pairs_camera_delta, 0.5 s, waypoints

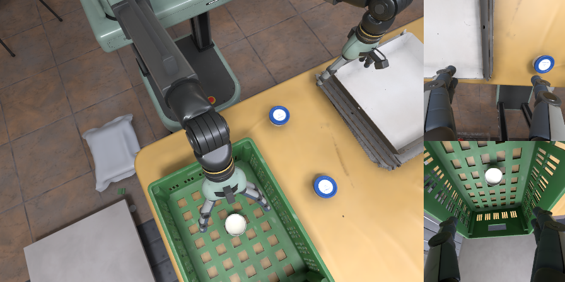R 49 165 622, 23 73 64, 93 -35 7, 126, tips 0 -75 146, 12 74 146, -12 74 147. L 372 -198 782, 6 34 94, -90 43 -10, 126, tips 0 75 145, 12 -74 147, -12 -74 147. Camera 857, -6 -34 -94

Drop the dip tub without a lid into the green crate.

R: position x=-11 y=-30 z=-33 thumb thumb_x=+0 thumb_y=-1 thumb_z=+0 index index_x=+0 index_y=+0 index_z=+0 middle middle_x=+0 middle_y=+0 middle_z=+0
